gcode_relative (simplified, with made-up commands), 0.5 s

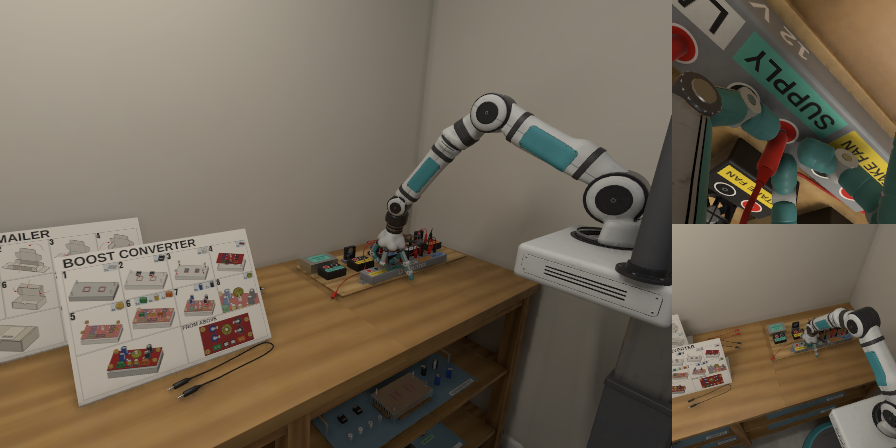R 685 87 48, 21 -7 -97, 17 98 -4, 20, tips 0 -18 132, 107 -35 135, 10 14 132, -11 15 133, -106 -35 135. Base. Camera -203 1024 570, 76 -59 -28, -60 -80 4

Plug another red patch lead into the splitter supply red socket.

G91 G1 X4.5 Y-2.3 Z27.2 A1.2 B6.7 C0.1 S20.8
M100 (index) 1.7 -0.6 -0.8
M100 (little) -3.0 -0.7 -2.0
